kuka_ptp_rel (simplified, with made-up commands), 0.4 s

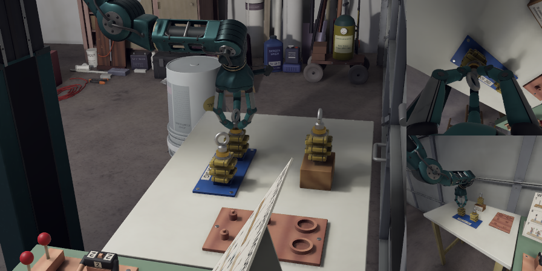R joints -10 27 62 39 -97 81, 495 144 103, 0 0 -100, 37 -93 0, 14, tips 0 -16 152, 13 7 152, -13 7 152. Torso joints 823. Base. Camera 1071 -977 647, -47 78 -42, 87 49 -5

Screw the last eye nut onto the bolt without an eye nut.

PTP_REL {A1 -2.64, A2 -10.66, A3 16.82, A4 -10.84, A5 25.88, A6 46.56}
GRIP(0.0)
SET_index({index_x 0.9, index_y -0.1, index_z -0.5})
SET_middle({middle_x -0.9, middle_y -0.1, middle_z -0.4})
